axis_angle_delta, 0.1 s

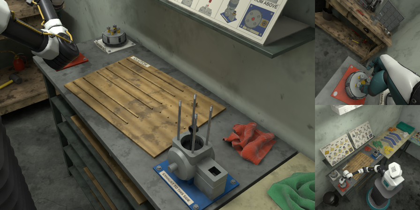R 518 -408 163, 1 0 -100, 98 22 0, 32, tips 15 15 125, 15 79 126, 6 44 74, -10 40 66, -22 39 59. Base. Camera -863 -315 759, 73 -31 -61, -39 -92 0

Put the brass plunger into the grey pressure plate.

position: 0.0 0.1 0.2; rotation: 0.73 0.67 0.16 0.2; gripper: 3.2; thumb: 0.0 0.0 0.0; index: 0.0 0.0 0.0; middle: 0.0 0.0 -0.1; ring: 0.0 0.0 0.0; little: 0.0 0.0 -0.1
base: 0.0 0.0 0.0
